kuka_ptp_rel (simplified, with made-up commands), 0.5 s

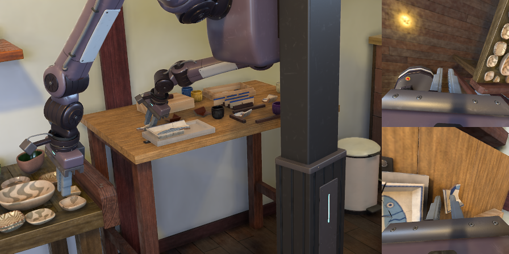R joints 37 6 -45 53 -15 -52 -34, 660 -55 31, 50 1 -87, 87 2 50, 19. L joints 50 124 -106 113 -22 6 162, 187 562 132, 26 0 -97, 96 -11 26, 11. Torso joints 842. Base. Camera -893 1094 653, 71 -62 -32, -67 -74 -6

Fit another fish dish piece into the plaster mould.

R: PTP_REL {A1 0.43, A2 -0.45, A3 -0.21, A4 -1.79, A5 0.43, A6 1.34, A7 -0.29}
